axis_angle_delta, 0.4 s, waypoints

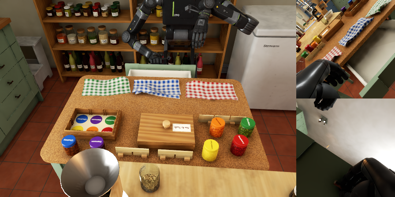R 503 -134 763, 92 17 -35, 34 6 94, 2, tips 14 39 123, 21 58 124, 4 55 123, -12 56 122, -28 58 109. L 492 74 957, 8 -2 -100, -96 26 -9, 55, tips 15 -12 125, 21 -82 126, 4 -82 126, -13 -83 121, -27 -85 109. Base. Camera 1715 -55 1590, -75 -10 -66, -11 99 -3

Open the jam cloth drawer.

right position: -1.4 -0.1 0.3; rotation: -0.89 -0.06 0.45 0.2; gripper: 0.0; thumb: 0.5 2.5 -1.2; index: 0.0 -1.2 -0.4; middle: 0.0 -0.2 -0.1; ring: 0.0 0.0 0.0; little: 0.0 0.0 0.0
left position: -0.1 0.0 0.0; rotation: -0.03 -1.00 0.09 0.3; thumb: 0.0 0.0 0.0; index: 0.0 0.0 0.0; middle: 0.0 0.0 0.0; ring: 0.0 0.0 0.0; little: 0.0 0.0 0.0
base: 0.0 0.0 0.0
